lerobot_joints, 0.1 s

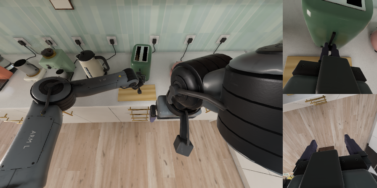R joints 162 25 -120 130 -48 51 -162, 307 -92 362, 0 0 -100, 0 -100 0, 94. L joints 91 10 -113 76 -40 -36 143, 701 1 107, 76 -9 -65, -12 -99 1, 13. Torso joints 563. Camera 225 -1 688, 48 -1 -88, -2 -100 0
{"right_j1.pos": 161.8, "right_j2.pos": 24.5, "right_j3.pos": -120.3, "right_j4.pos": 130.2, "right_j5.pos": -48.3, "right_j6.pos": 51.2, "right_j7.pos": -162.4, "right_grip.pos": 100, "left_j1.pos": 91.2, "left_j2.pos": 10.0, "left_j3.pos": -112.8, "left_j4.pos": 76.0, "left_j5.pos": -40.2, "left_j6.pos": -35.7, "left_j7.pos": 142.6, "left_grip.pos": 14, "t1.pos": 562.8}

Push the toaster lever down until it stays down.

{"right_j1.pos": 161.8, "right_j2.pos": 24.5, "right_j3.pos": -120.2, "right_j4.pos": 130.2, "right_j5.pos": -48.2, "right_j6.pos": 51.1, "right_j7.pos": -162.3, "right_grip.pos": 100, "left_j1.pos": 92.2, "left_j2.pos": 11.9, "left_j3.pos": -111.6, "left_j4.pos": 80.3, "left_j5.pos": -42.6, "left_j6.pos": -37.4, "left_j7.pos": 144.3, "left_grip.pos": 57, "t1.pos": 562.9}
